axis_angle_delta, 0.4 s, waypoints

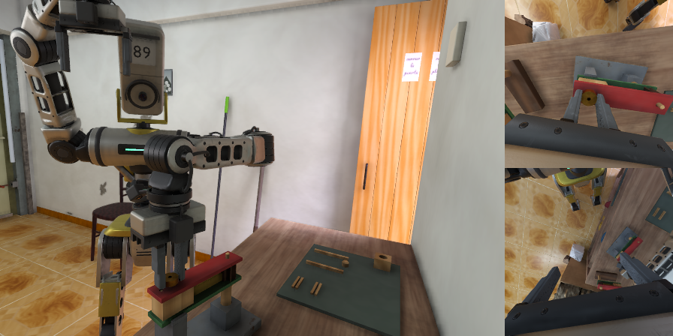R 340 -26 1410, 0 0 -100, 0 100 0, 110. L 551 153 1047, 0 0 -100, -61 79 0, 26. Base. Camera 989 213 1311, -97 16 -17, 16 99 5

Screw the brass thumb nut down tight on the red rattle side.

right position: 0.0 0.0 0.0
left position: 0.0 0.0 -0.1; rotation: 0.01 0.00 -1.00 50.5; gripper: 1.7
base: 0.0 0.0 0.0
